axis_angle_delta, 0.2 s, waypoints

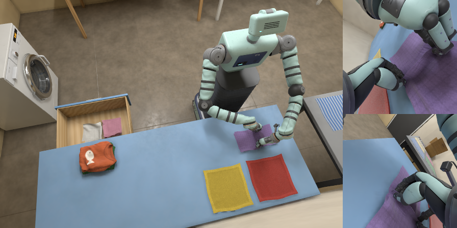R 486 -6 816, 10 0 -99, 1 100 0, 0, tips 14 36 102, 18 48 104, 4 48 104. L 593 -9 817, 12 0 -99, -1 100 0, 0, tips 13 -37 103, 17 -48 104, 3 -47 104. Base. Camera 857 -675 2147, -42 9 -90, 21 98 0

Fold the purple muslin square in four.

right position: -0.2 0.1 2.1; rotation: -0.34 -0.82 0.47 0.1; thumb: 0.1 0.9 -0.4; index: -0.1 -0.6 -0.2; middle: -0.1 -0.2 -0.1
left position: -0.2 0.1 2.2; rotation: 0.34 -0.94 0.01 0.1; thumb: 0.2 -1.2 -0.5; index: 0.0 0.8 -0.3; middle: 0.0 0.4 -0.2
base: 0.0 0.0 0.0
